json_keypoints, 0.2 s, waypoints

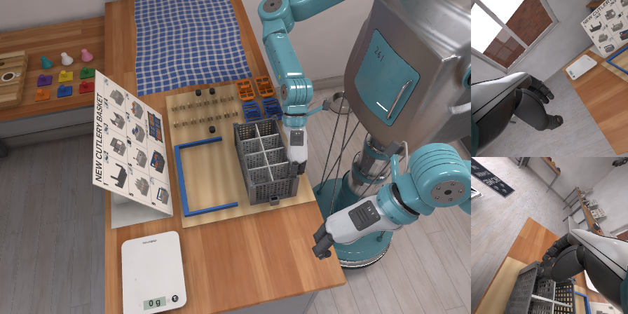R 400 90 156, 0 -1 -100, 39 92 -1, 14, tips 15 31 125, 22 59 125, 4 61 125. L 480 391 393, 0 0 -100, -100 1 0, 40, tips 15 -19 124, 21 -74 125, 4 -74 125. Base. Camera 706 564 1027, -15 -54 -83, -94 34 -5
{"right": {"points": [400.2, 90.8, 276.0, 393.2, 74.3, 156.1, 406.6, 105.5, 155.8], "thumb": [15.2, 31.1, 124.6], "index": [21.6, 59.0, 125.3], "middle": [4.1, 61.1, 124.8]}, "left": {"points": [479.5, 391.0, 512.9, 449.6, 391.0, 392.9, 509.6, 390.4, 392.9], "thumb": [14.8, -19.1, 124.2], "index": [21.0, -73.9, 125.2], "middle": [4.2, -74.3, 125.4]}, "base": [0.0, 0.0, 0.000]}

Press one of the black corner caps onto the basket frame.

{"right": {"points": [397.6, 99.1, 270.0, 393.9, 89.6, 150.0, 401.7, 108.3, 150.0], "thumb": [16.3, 43.7, 121.3], "index": [20.1, 50.3, 122.8], "middle": [4.4, 57.3, 123.4]}, "left": {"points": [479.5, 390.7, 512.9, 449.7, 390.6, 392.9, 509.6, 390.1, 393.0], "thumb": [14.6, -18.8, 124.0], "index": [21.0, -74.1, 125.2], "middle": [4.3, -74.5, 124.9]}, "base": [0.0, -0.1, 0.000]}
